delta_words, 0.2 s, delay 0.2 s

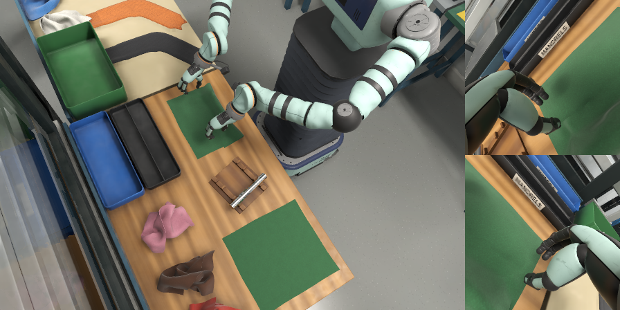R -56 1086 739, 2 100 1, -87 2 -49, 34, tips 13 16 104, 18 63 105, 3 63 105. L 39 1086 569, 1 100 0, 87 -1 49, 33, tips 13 -17 105, 17 -62 105, 3 -62 105. Base. Camera 1938, 8 91 40, 100 -8 0

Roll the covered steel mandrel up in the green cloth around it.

R left 1 up 5 away 1 tipnear 1 tipleft 1 open 2t500499500i500500500m500500500 L up 5 tipleft 1 open 3t500502500i500499500m500498500 B500500500
